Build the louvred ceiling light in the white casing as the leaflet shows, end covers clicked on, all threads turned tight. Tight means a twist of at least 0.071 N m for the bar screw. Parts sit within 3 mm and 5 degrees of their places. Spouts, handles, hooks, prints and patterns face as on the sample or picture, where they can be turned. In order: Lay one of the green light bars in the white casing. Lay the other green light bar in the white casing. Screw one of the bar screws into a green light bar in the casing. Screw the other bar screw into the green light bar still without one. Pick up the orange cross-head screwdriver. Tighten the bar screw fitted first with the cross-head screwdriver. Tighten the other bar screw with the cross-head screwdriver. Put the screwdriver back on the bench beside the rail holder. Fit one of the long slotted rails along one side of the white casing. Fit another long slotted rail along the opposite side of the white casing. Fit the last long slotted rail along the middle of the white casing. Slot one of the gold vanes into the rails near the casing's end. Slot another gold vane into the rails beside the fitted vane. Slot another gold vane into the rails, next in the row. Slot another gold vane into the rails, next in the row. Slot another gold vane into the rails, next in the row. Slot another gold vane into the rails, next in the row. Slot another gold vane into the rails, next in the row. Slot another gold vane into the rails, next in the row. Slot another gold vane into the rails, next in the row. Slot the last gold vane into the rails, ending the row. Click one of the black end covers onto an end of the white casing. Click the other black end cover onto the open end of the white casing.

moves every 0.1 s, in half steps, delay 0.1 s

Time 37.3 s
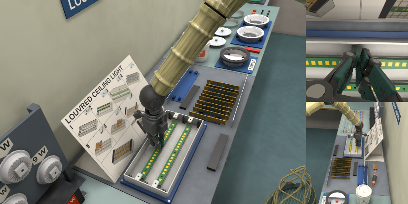C541 R488696409500600500579500562007e568550432

R508500505500588500500e503494499
R510500504498588499500e502494497
R509500501498586499500e503494495
R510500499501586498500e503496499
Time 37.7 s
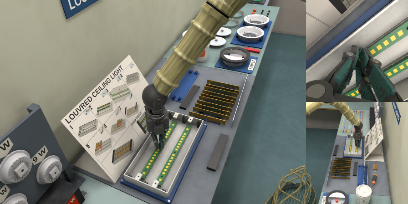C541 R490696410500600499600500500007e569548431

R508500498500572500500e500498507
R506500499498552499500e499498516
R504500498498532499500e498500518
R503500499500520500500e499502513
